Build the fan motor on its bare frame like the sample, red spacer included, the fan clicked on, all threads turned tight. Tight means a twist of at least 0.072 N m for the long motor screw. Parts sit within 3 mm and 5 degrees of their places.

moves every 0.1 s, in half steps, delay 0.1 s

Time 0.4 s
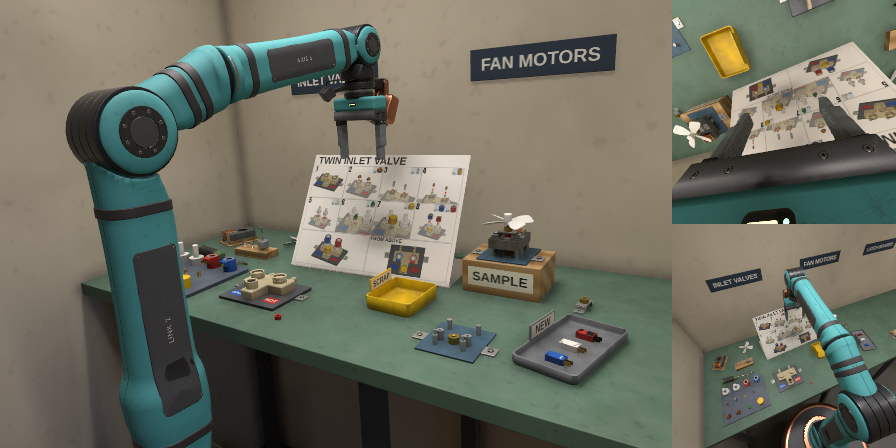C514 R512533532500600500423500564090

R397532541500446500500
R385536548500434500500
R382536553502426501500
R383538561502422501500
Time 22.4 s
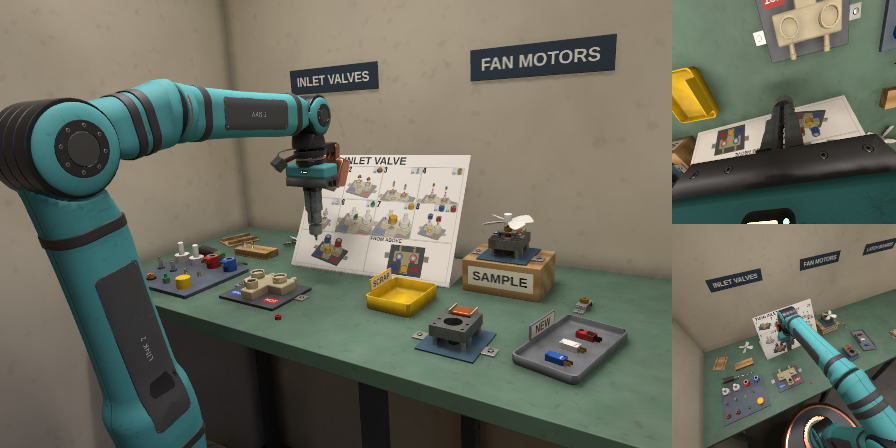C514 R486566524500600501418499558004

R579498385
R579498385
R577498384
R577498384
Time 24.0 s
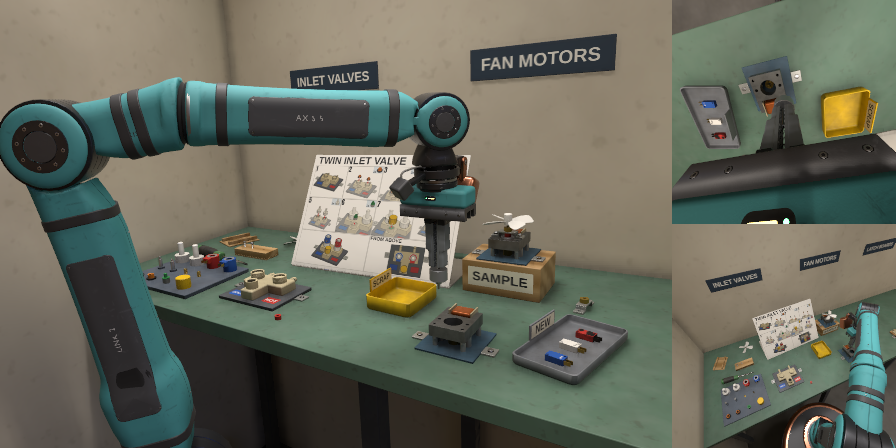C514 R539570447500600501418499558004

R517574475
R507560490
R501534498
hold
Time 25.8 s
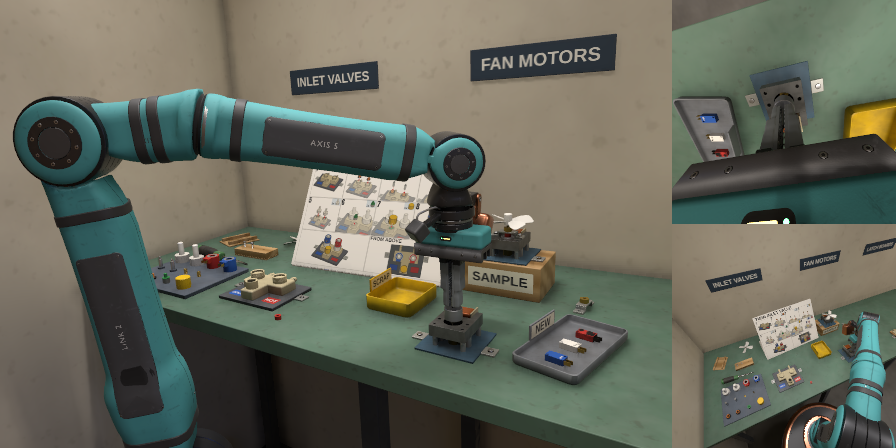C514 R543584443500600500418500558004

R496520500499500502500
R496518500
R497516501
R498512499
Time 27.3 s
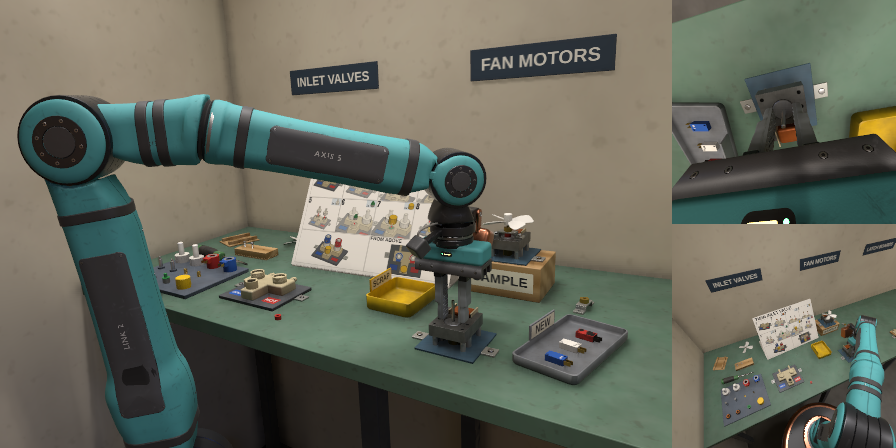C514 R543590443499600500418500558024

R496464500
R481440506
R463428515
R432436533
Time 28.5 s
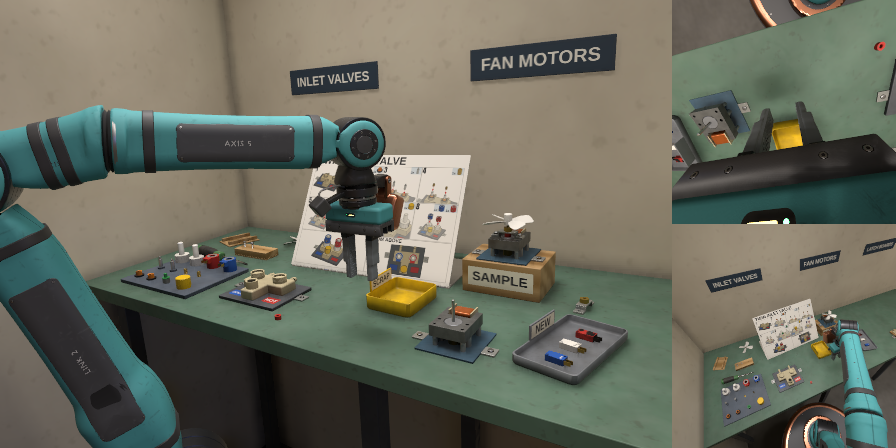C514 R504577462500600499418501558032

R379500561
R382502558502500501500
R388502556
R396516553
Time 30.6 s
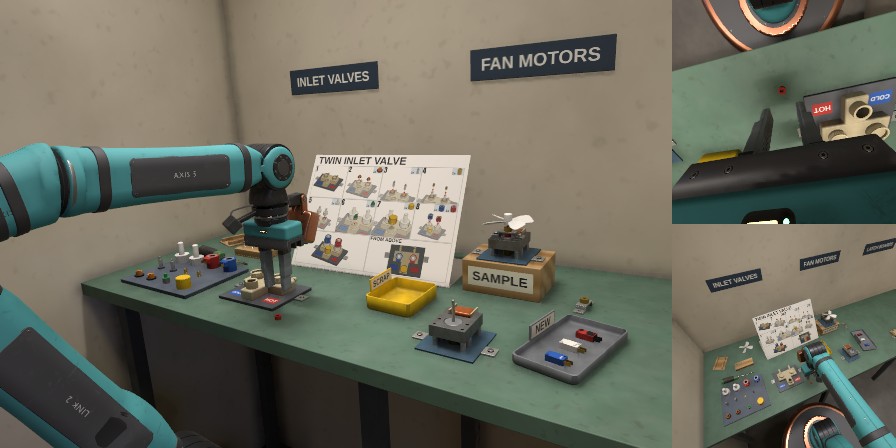C514 R466586481500600500418500557032

R494558490
R493572488
R494566490
R495550493
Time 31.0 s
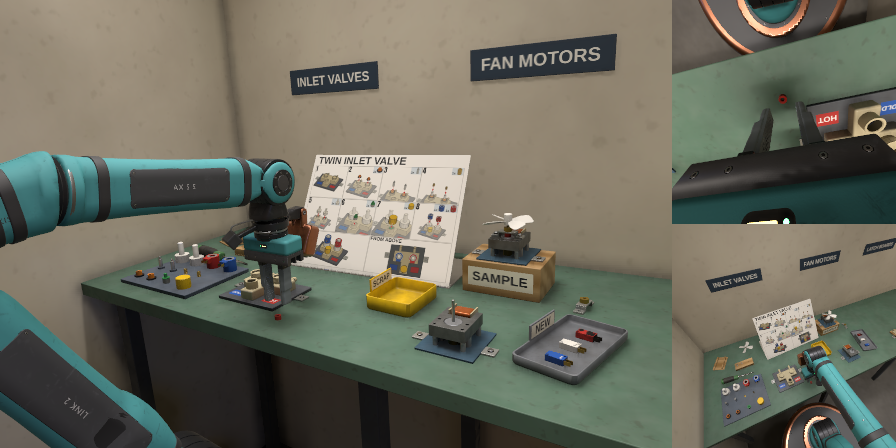C514 R466595480500600500418500557032

R497526496
hold
hold
R500500500
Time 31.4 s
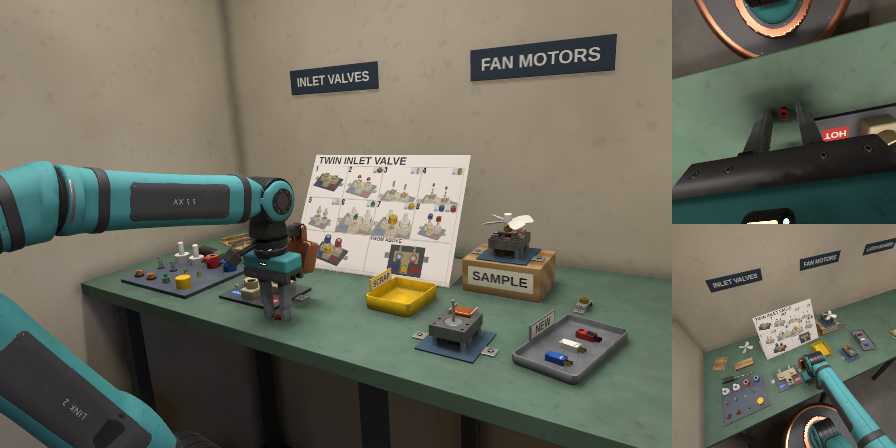C514 R465601479500600500418500557032

R500500500500500500468
hold
hold
hold
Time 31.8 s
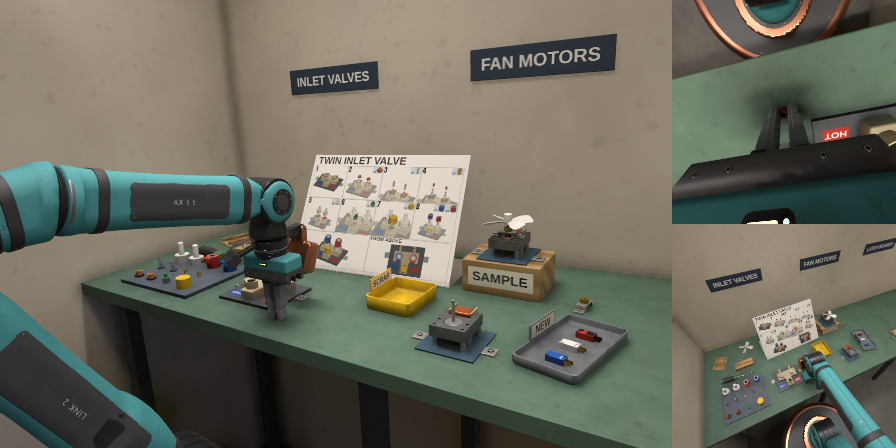C514 R465601479500600500418500557012

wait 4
R500482500
R500460500
R504424497
R514396494
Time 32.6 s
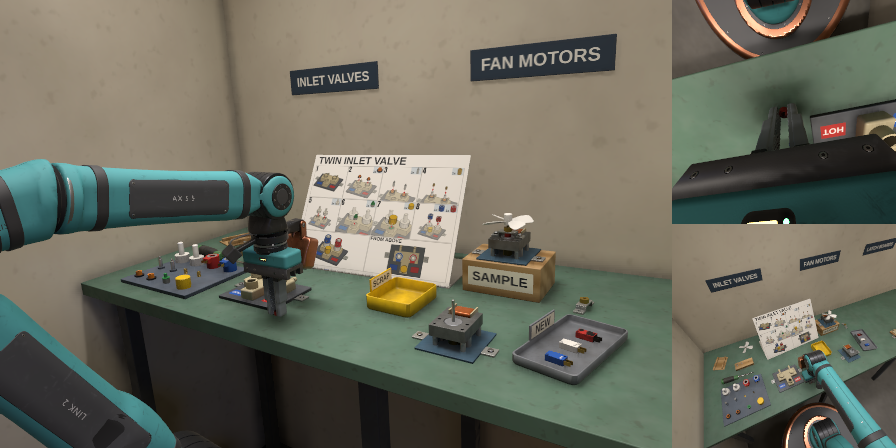C514 R465598479500600500418500557012

R538388481
R564398469
R587428458
R599458453
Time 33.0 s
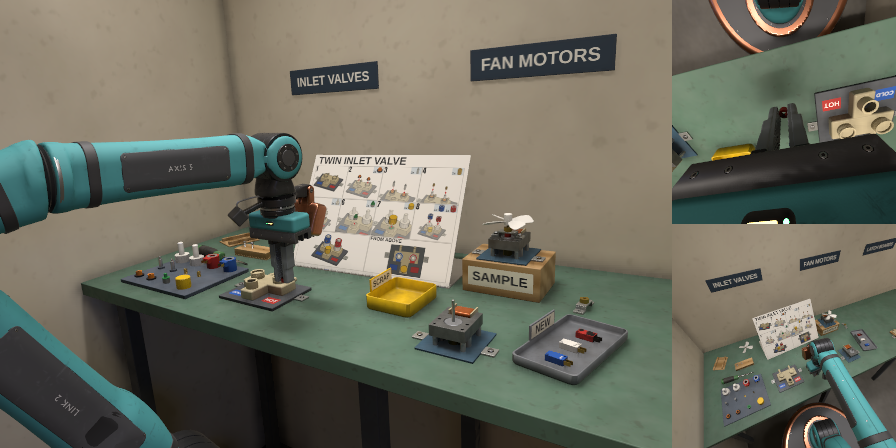C514 R472579476500600501418499557012

R608482448
R615492443
R621496439
R627498438
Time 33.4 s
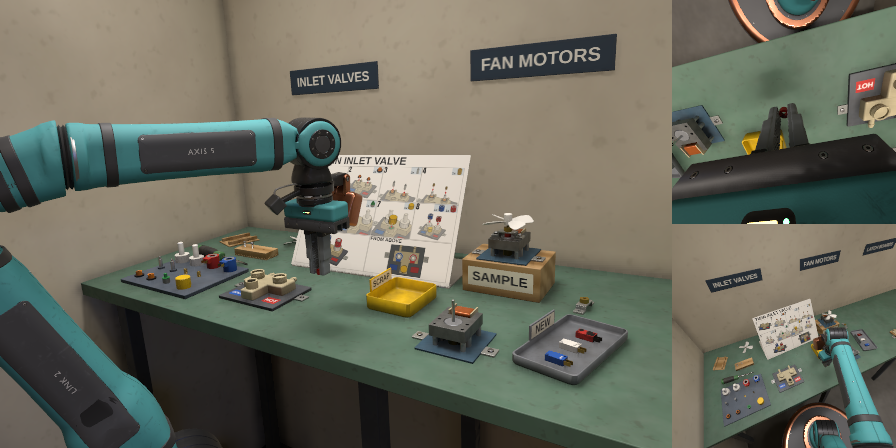C514 R491576467499600501418499557012

R629500437
R630500435
R633500434
R631500433
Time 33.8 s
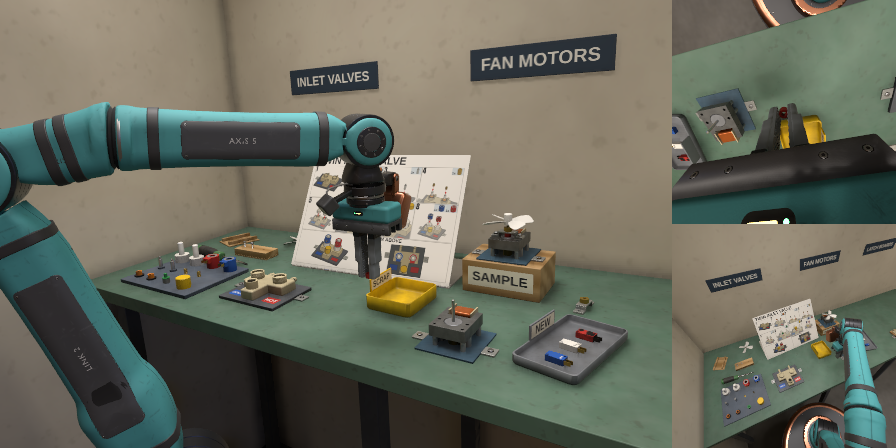C514 R513575457500600500418499557012

R630502435
R627506438
R608514444
R576526459
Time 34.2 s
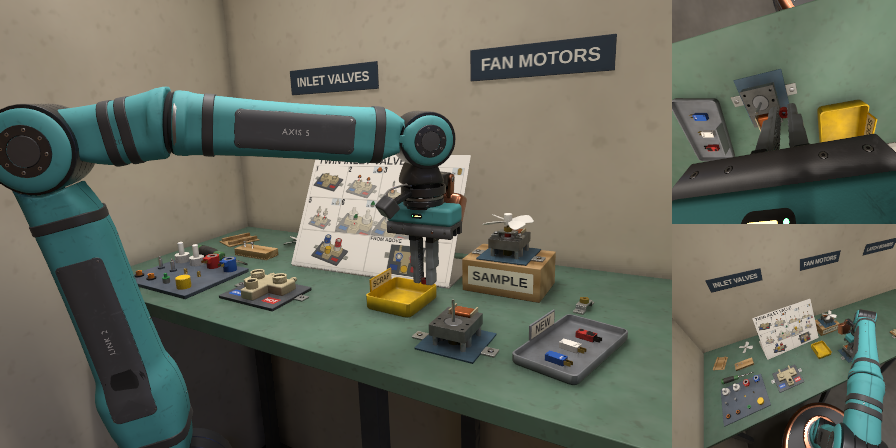C514 R535576447499600500418499557012

R541526476
R516518490
hold
hold
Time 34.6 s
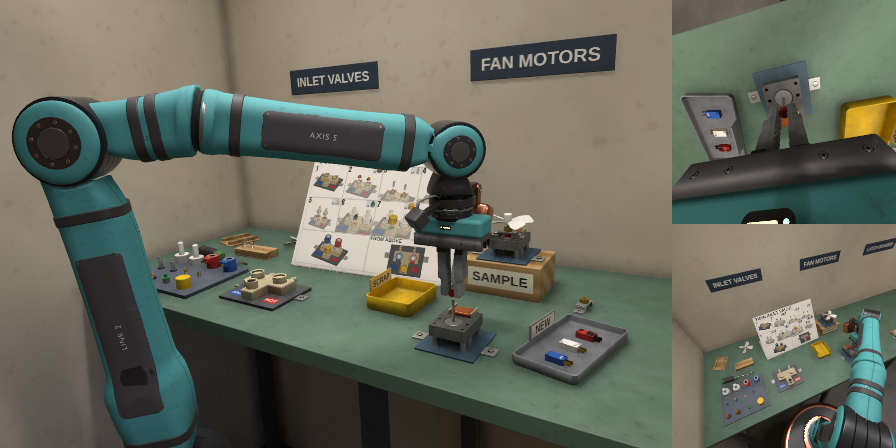C514 R543580443500600500418500557012

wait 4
R496498498
hold
hold
hold
R497502501
R497508501
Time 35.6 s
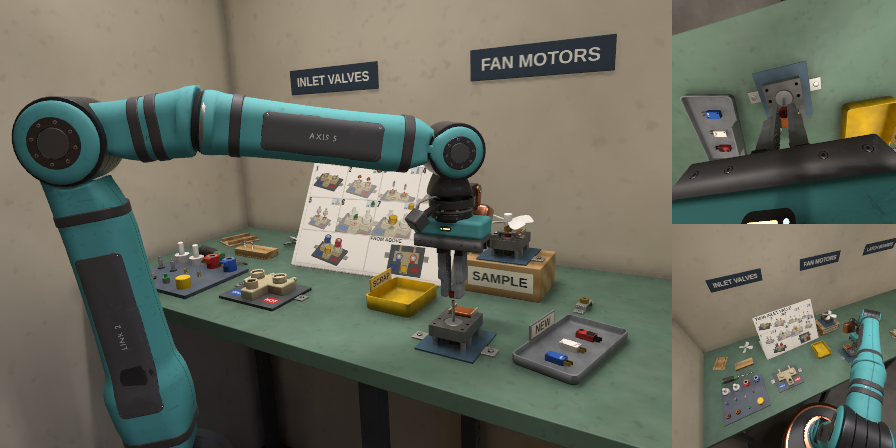C514 R543580443500600500418500557012

R497512501
R498516499
R498522499
R498528499
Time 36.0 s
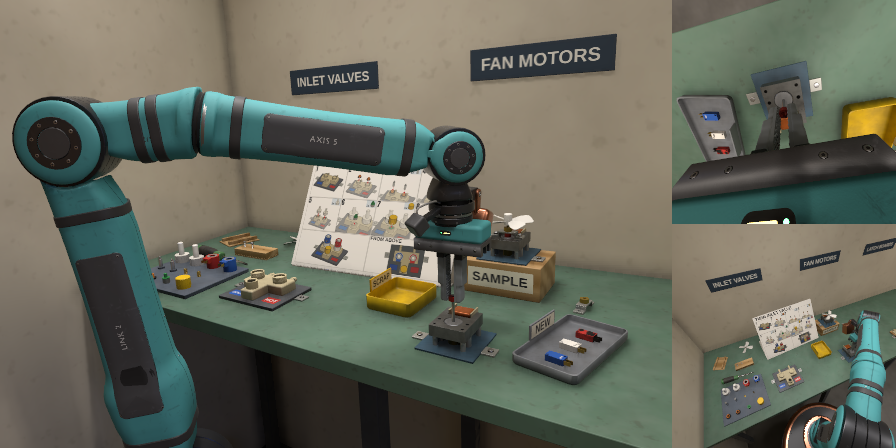C514 R542582443500600500418500557012

R498534499
R498534499
R498530499
R498520499
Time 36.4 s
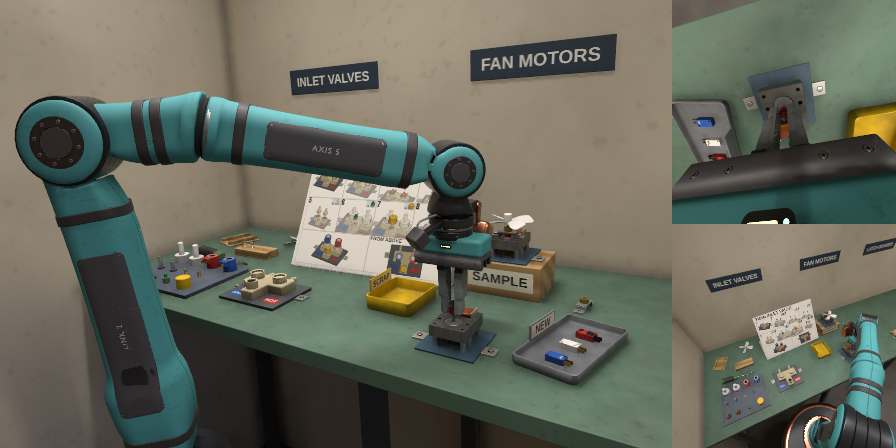C514 R542588443500600500418500557012

R497512501
hold
hold
R498498499
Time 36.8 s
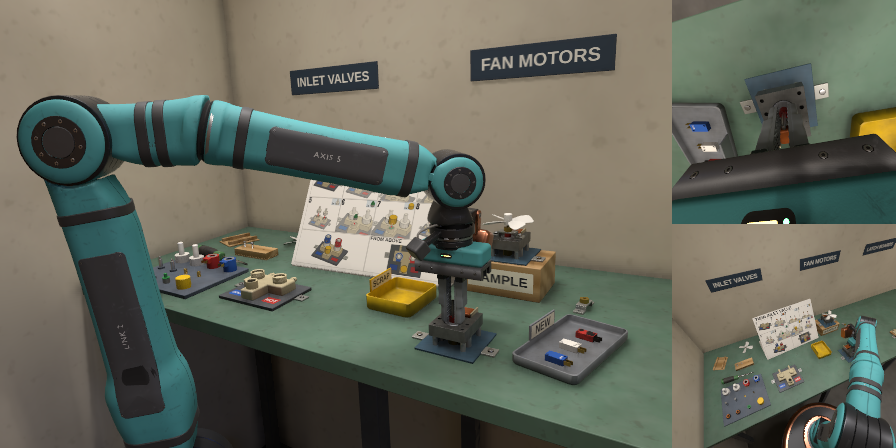C514 R543591443500600500418500557012

hold
hold
R498498499500500500511
hold
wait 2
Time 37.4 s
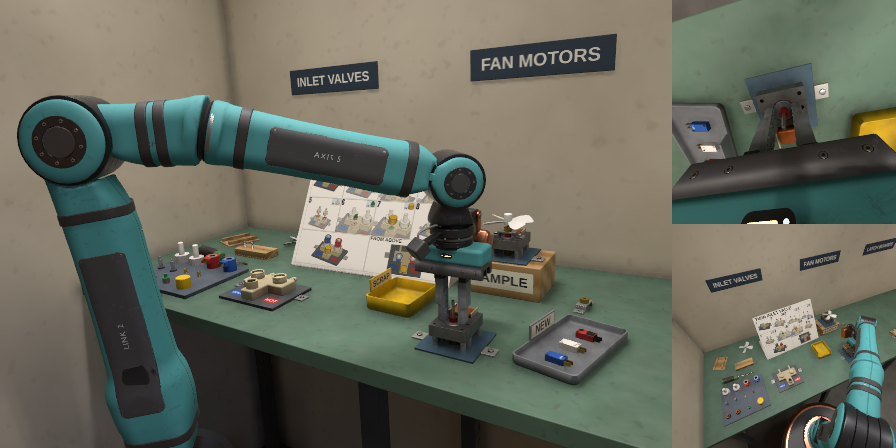C514 R543591443500600500418500557023

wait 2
R498482499
R500464500500502500500
R513438506500516500500
R531424513500532500500
R566434524500550500500
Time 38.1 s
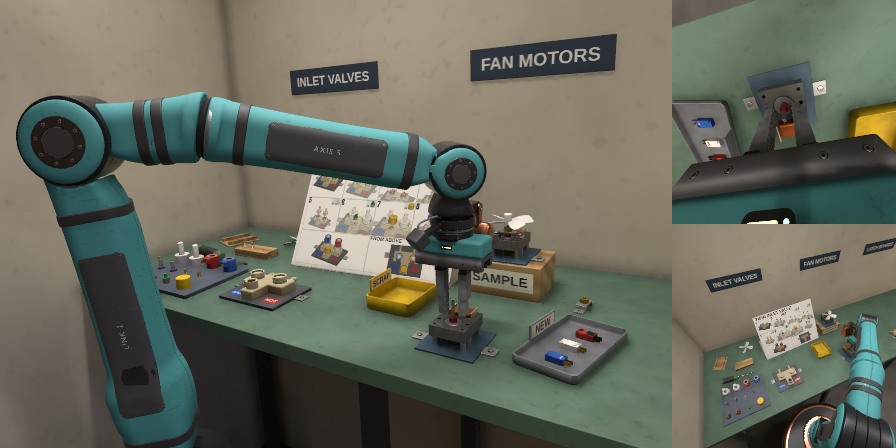C514 R543586443500600500419500559023

R597454534500564500533
R617478542500576500500
R626490547501584498500
R626496547501588498500
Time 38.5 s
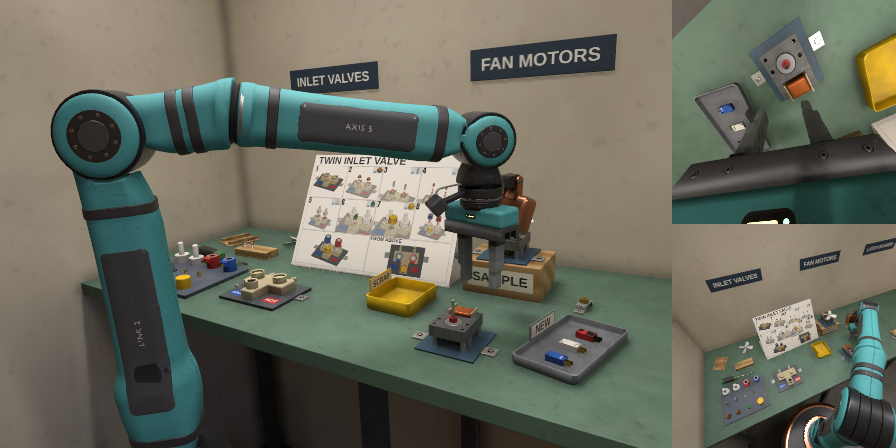C514 R558577449499600500445500583055

R626498547501588498500
R624498548501588498500
R625498546501588498500
R625500546500588500500
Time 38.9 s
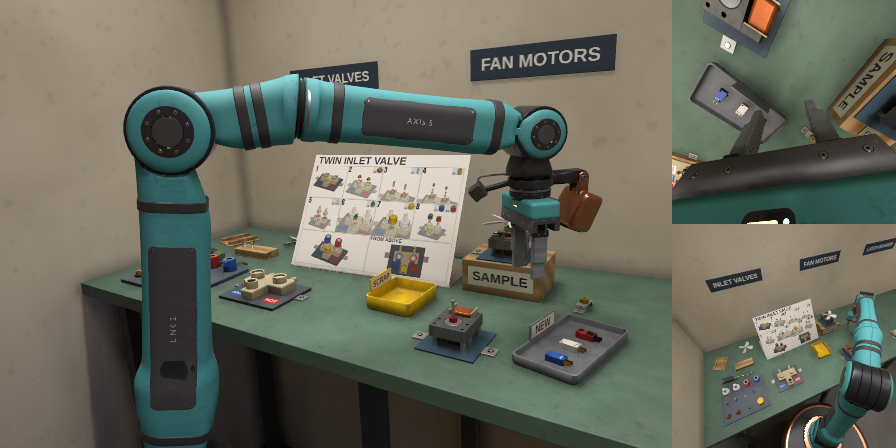C514 R580577457500600500494500600056

R625506546500586500500
R616522544500580500500
R601538539499570497500
R569546527499554497500
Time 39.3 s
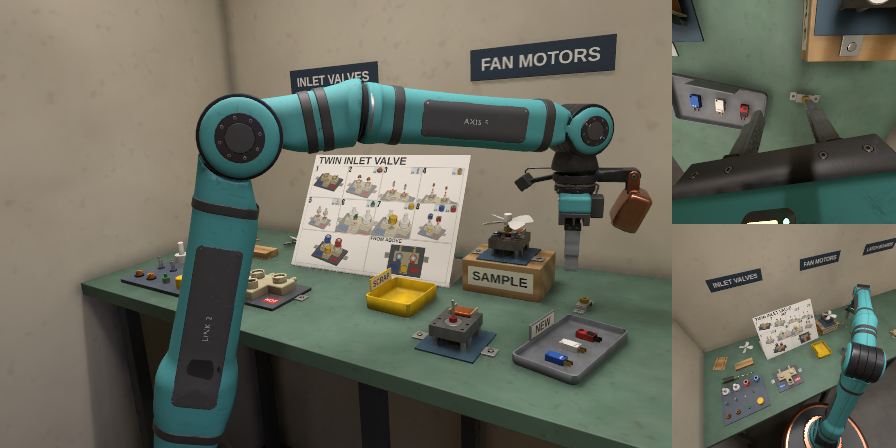C514 R602578465499600500544500590056

R538544514501536498500
R513526506501520498500
R502512501
hold
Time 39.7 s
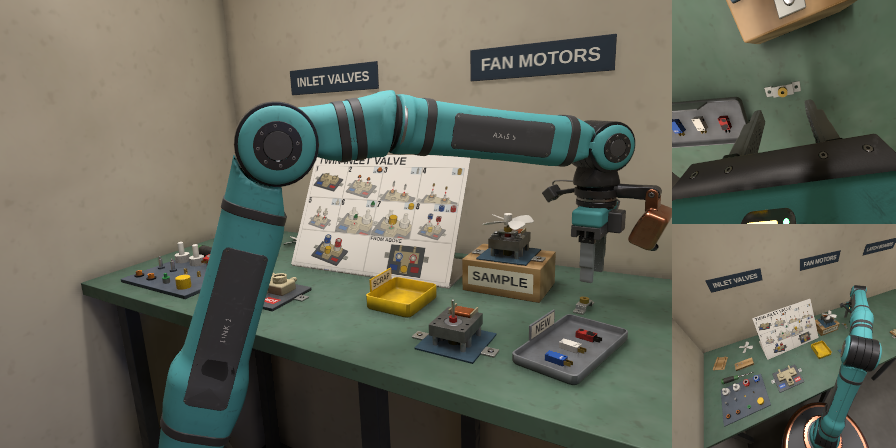C514 R611586469500600500566500575056

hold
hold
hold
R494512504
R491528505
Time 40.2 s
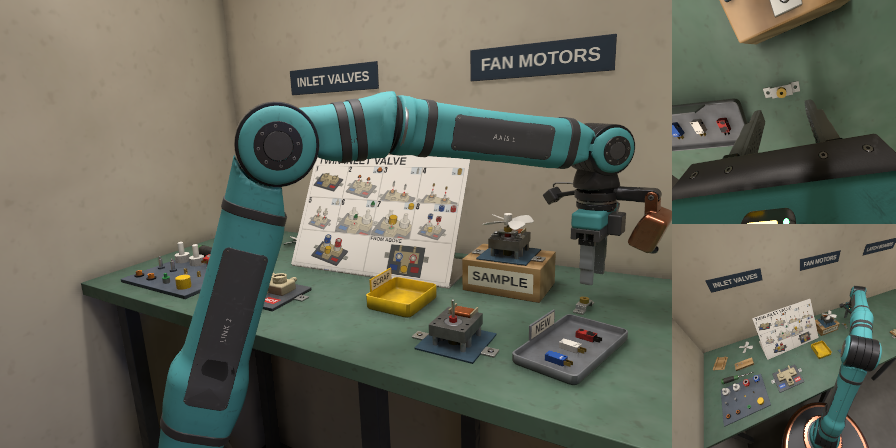C514 R611587469500600500567500574056

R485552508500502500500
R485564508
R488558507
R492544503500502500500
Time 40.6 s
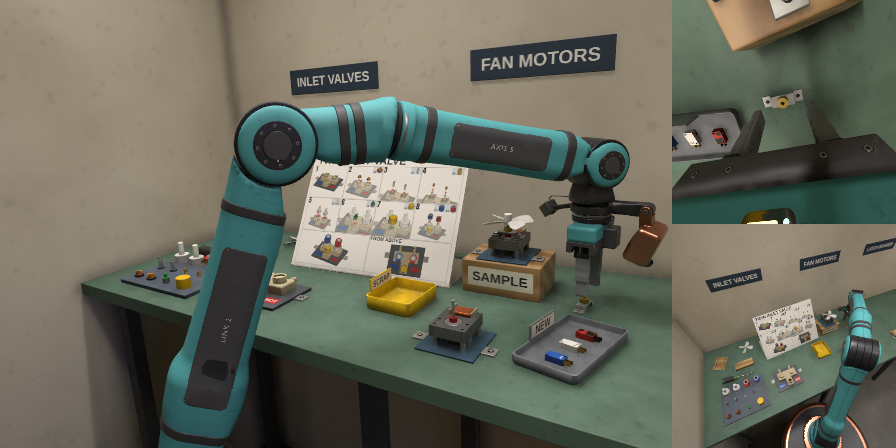C514 R610594470500600500567500574056

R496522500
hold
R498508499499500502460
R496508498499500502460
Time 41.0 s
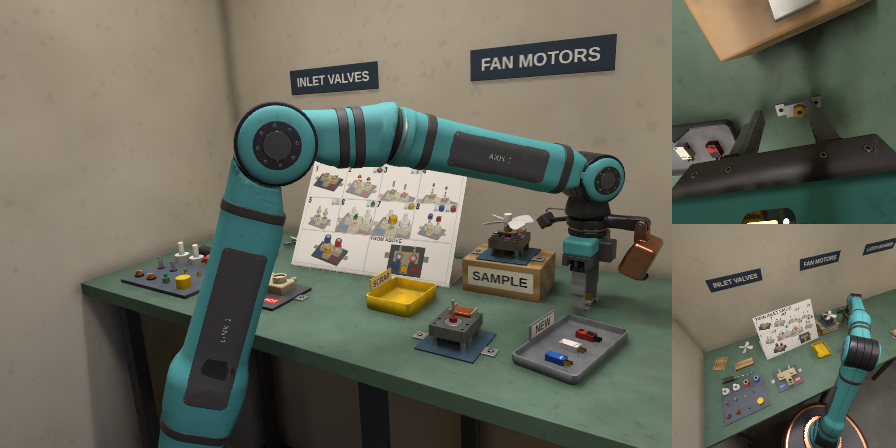C514 R609599470501600501568499573056

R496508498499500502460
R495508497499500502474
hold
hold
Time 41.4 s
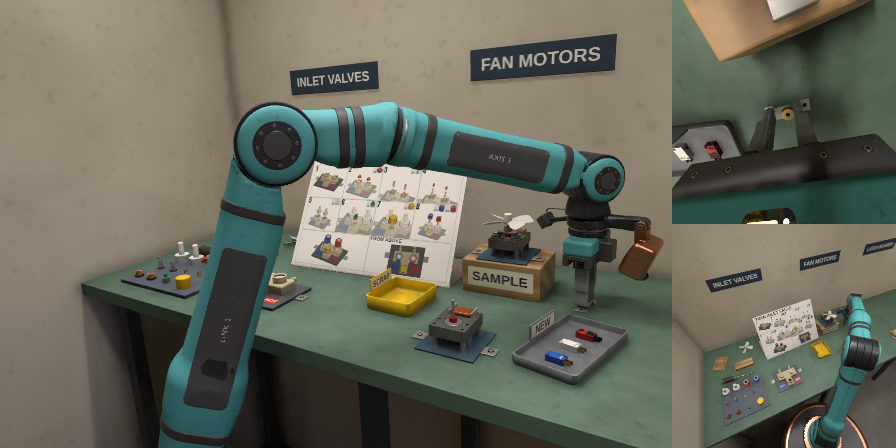C514 R609599471501600501568498574025

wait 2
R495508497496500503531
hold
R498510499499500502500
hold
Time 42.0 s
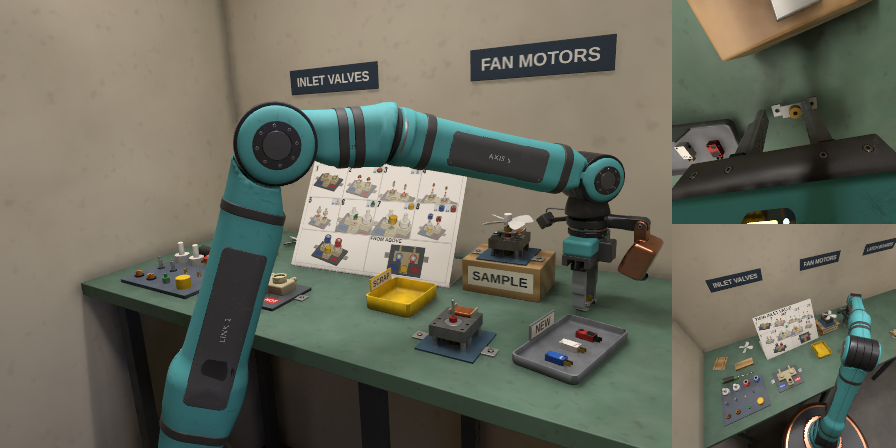C514 R609599470501600500568499573055

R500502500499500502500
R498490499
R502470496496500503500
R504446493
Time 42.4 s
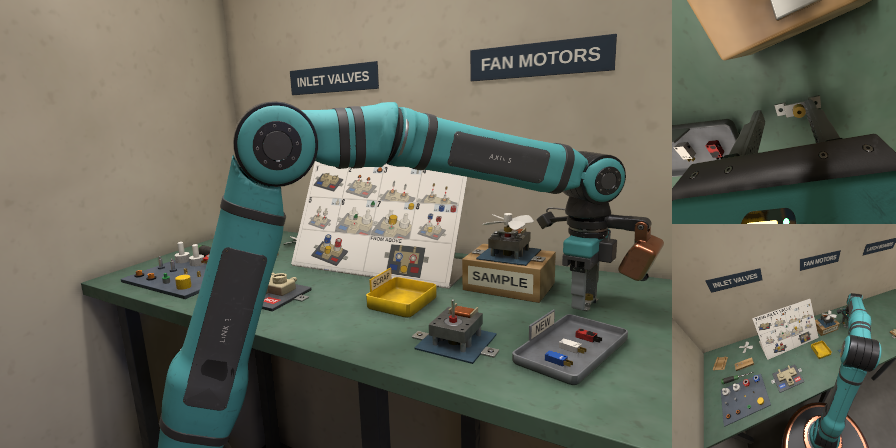C514 R609599470500600501568499574056

R504434491
R504440491
R503458495
R502476496
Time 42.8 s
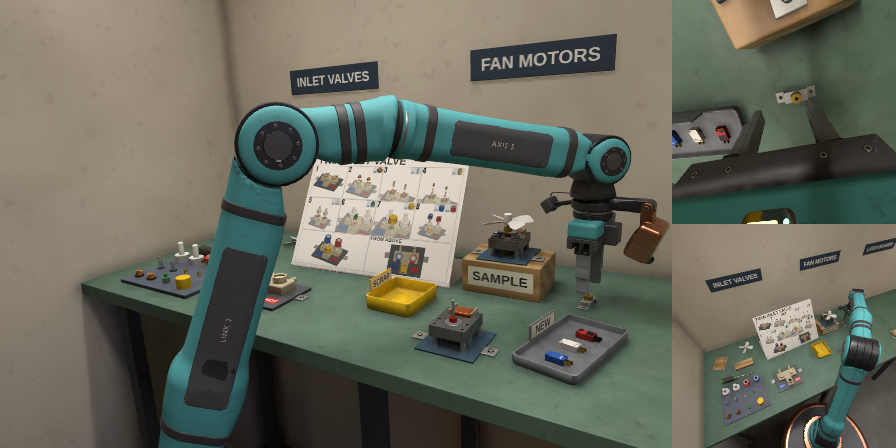C514 R610590469499600499568501574056

R498488499
hold
hold
hold
